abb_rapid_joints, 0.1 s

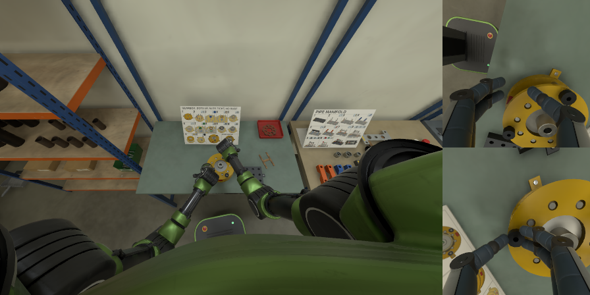R joints -16 8 75 -31 -56 -126, 550 -135 908, -1 1 -100, -89 45 2, 16, tips 0 -20 143, 12 14 146, -12 14 145. L joints -41 -7 93 -32 -60 -125, 406 8 919, 0 0 -100, 100 8 0, 34, tips 0 26 145, 12 -25 147, -12 -26 146. Torso joints 839. Base. Head -11 60. Camera 99 -13 1828, 49 -9 -87, -19 -98 0
T_ROB_R: MoveAbsJ [-15.7,7.9,74.7,-30.7,-55.6,-125.9], vmax, fine, tool0;
T_ROB_R: g_MoveTo 16.5;
T_ROB_R: Set_thumb [0.0,-19.7,143.2];
T_ROB_R: Set_index [11.5,13.5,145.6];
T_ROB_R: Set_middle [-11.5,14.3,145.4];
T_ROB_L: MoveAbsJ [-40.9,-6.5,92.5,-32.2,-59.6,-124.8], vmax, fine, tool0;
T_ROB_L: g_MoveTo 34.2;
T_ROB_L: Set_thumb [0.0,26.0,145.1];
T_ROB_L: Set_index [11.5,-25.1,146.9];
T_ROB_L: Set_middle [-11.5,-25.6,146.3];
Set_torso [838.8];
Set_base [0.0,0.0,0.0];
Set_head [-10.7,60.1];

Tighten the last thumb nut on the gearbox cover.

T_ROB_R: MoveAbsJ [-18.8,15.2,64.9,-40.4,-78.7,-87.6], vmax, fine, tool0;
T_ROB_R: g_MoveTo 1.4;
T_ROB_R: Set_thumb [0.0,9.9,127.3];
T_ROB_R: Set_index [11.5,-11.9,132.8];
T_ROB_R: Set_middle [-11.5,-11.1,132.6];
T_ROB_L: g_MoveTo 34.1;
T_ROB_L: Set_thumb [0.0,26.2,145.2];
T_ROB_L: Set_index [11.5,-25.2,146.8];
T_ROB_L: Set_middle [-11.5,-25.0,146.3];
Set_base [0.0,0.1,0.0];
